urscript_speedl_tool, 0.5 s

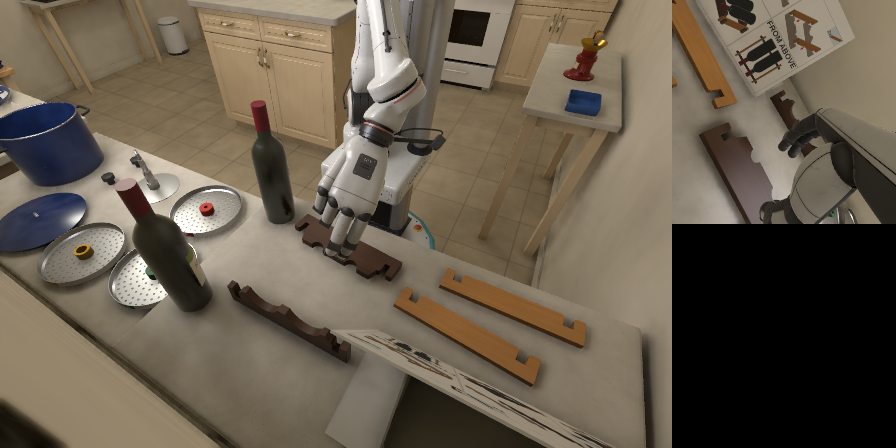R 1 510 477, -31 95 10, -29 1 -96, 86, tips 21 13 177, 33 120 178, 9 120 178, -14 57 94, -30 55 84. Base. Camera 595, -2 72 70, 100 3 0

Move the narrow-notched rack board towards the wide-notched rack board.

speedl(in_tool([-0.009, -0.031, 0.034, 0.02, 0.48, 0.50]), a=5)
rq_move(93)
set_thumb([0.000, 0.000, 0.000])
set_index([0.000, 0.000, 0.000])
set_middle([0.000, 0.000, 0.000])
set_ring([0.000, 0.000, 0.000])
set_little([0.000, 0.000, 0.000])
set_base([0.000, 0.000, 0.000])
